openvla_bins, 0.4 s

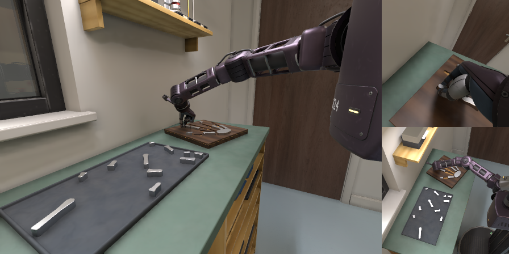R -37 -12 901, -22 85 48, 64 -24 73, 1, tips 13 30 105, 13 50 107, 5 37 59, -8 34 52, -18 34 47. Base. Camera 260, -2 -96 -26

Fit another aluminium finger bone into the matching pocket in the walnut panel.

128 125 127 128 128 128 71 128 115 127 127 138 127 128 128 130 128 128 129 128 128 128 128 128 128
